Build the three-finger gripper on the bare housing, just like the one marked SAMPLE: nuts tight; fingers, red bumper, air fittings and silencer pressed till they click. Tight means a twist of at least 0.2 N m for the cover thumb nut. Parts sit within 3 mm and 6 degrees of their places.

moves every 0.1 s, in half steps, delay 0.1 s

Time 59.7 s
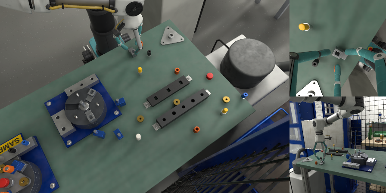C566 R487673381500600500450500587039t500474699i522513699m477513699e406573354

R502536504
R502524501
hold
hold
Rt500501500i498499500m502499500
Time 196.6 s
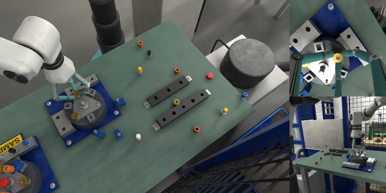C566 R439665326500600500557500582018t500484698i514507699m488509699e359555340

R500494503500514500500
R500496503500514500500
R500494503500514500500e493508505
R500494503500514500500t501530488m535469478
R500494503499512502500
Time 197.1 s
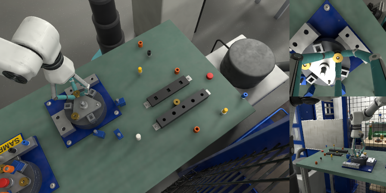C566 R439665326500600500565500576018t500484698i514507699m488509699e359555340

R500496503500510500500t501530488i455483476m534468477
hold
hold
hold
R500494503499504502500
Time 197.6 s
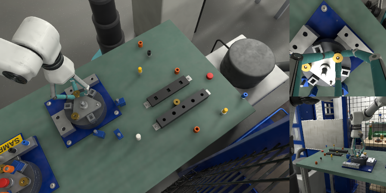C566 R439665326500600500569500573018t500484698i514507698m487509699e359556340

R500494503499508502500
R500494503499510502500t501529488i455484477m534467477
R500494503500512500500
hold
hold
